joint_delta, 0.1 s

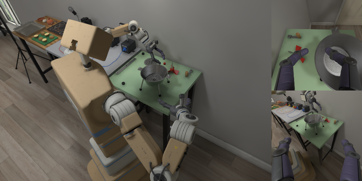R joints -5 57 55 134 -84 35 173, 301 -302 296, 44 80 -41, 84 -53 -12, 126, tips 0 -74 146, 0 74 147. L joints 86 25 -73 59 -64 15 145, 568 112 188, 24 -66 -71, -94 -35 0, 42, tips 0 29 146, 0 -29 146. Torso joints 527. Base. Camera -178 -775 1046, 35 62 -70, 81 -58 -10

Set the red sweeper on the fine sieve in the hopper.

R500500500500500500499500 L482485520452555456532501t500501500i500499500 B500500500
